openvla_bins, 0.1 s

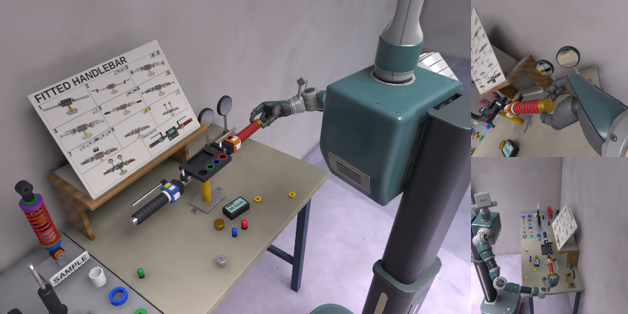R 82 -124 1395, -58 70 -41, -78 -36 50, 28, tips 14 23 124, 24 67 125, 6 67 126, -10 43 56, -22 42 50. Base. Camera 924, -3 -78 -62

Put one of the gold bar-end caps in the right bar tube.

128 128 128 128 128 128 81 128 127 128 128 129 128 128 129 128 128 128 128 128 128 128 128 128 128
